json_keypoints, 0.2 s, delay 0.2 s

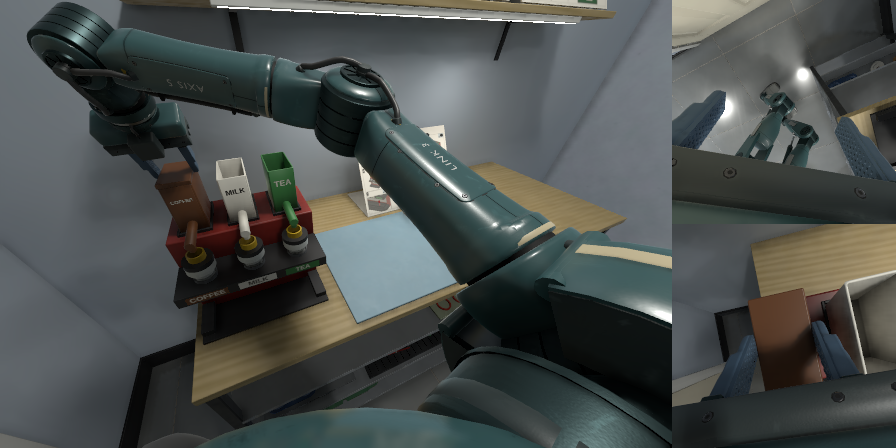R 612 -22 345, 48 -13 -87, -20 -98 3, 55. L 338 400 350, 0 -1 -100, 64 -76 1, 110. Base. Head -34 38. Camera 99 -48 529, 65 -44 -61, -56 -83 0
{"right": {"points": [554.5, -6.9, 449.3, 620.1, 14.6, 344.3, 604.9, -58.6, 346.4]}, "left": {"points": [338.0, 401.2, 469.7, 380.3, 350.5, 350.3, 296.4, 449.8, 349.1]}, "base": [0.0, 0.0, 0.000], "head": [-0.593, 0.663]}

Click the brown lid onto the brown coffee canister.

{"right": {"points": [557.8, -7.2, 454.9, 620.2, 9.5, 348.7, 607.0, -54.1, 350.8]}, "left": {"points": [339.4, 400.9, 469.9, 381.5, 350.2, 350.4, 297.6, 449.6, 349.4]}, "base": [-0.1, -0.1, 0.000], "head": [-0.591, 0.662]}
